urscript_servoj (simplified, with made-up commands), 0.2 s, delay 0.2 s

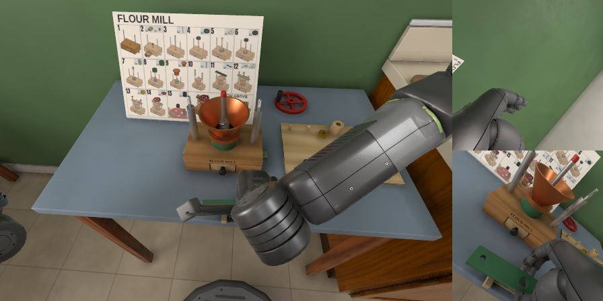R joints 108 15 -108 139 -125 93 -53, 327 -20 853, 0 0 -100, 100 1 0, 26, tips 15 24 124, 24 65 126, 7 66 125, -10 41 57, -21 40 52. L joints -36 50 26 133 -103 -57 -41, 308 441 1122, 0 0 100, -97 -26 0, 96, tips 15 11 123, 21 -104 125, 4 -105 125, -12 -105 122, -28 -103 103. Torso joints 213. Base. Head 4 45. Camera 132 7 1292, 62 4 -79, 6 -100 -1
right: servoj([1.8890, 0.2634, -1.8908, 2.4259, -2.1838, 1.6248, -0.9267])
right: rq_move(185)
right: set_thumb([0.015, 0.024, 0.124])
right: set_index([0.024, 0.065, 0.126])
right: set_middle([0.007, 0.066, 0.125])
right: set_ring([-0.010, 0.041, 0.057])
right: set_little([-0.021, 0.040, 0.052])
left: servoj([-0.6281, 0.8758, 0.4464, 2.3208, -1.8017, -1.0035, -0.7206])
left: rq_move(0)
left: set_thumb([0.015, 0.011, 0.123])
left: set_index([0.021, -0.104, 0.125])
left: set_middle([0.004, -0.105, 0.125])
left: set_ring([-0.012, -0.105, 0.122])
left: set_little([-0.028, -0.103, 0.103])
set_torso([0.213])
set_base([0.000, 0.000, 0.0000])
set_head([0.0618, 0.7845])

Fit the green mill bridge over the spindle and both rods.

right: servoj([2.0019, 0.3041, -1.7385, 2.3647, -1.9895, 1.6099, -1.0639])
right: rq_move(225)
right: set_thumb([0.018, 0.049, 0.116])
right: set_index([0.022, 0.050, 0.122])
right: set_middle([0.006, 0.055, 0.121])
right: set_ring([-0.010, 0.043, 0.056])
right: set_little([-0.021, 0.041, 0.051])
left: set_thumb([0.015, 0.011, 0.124])
left: set_index([0.021, -0.104, 0.124])
left: set_little([-0.028, -0.103, 0.104])
set_base([0.000, 0.000, 0.0001])
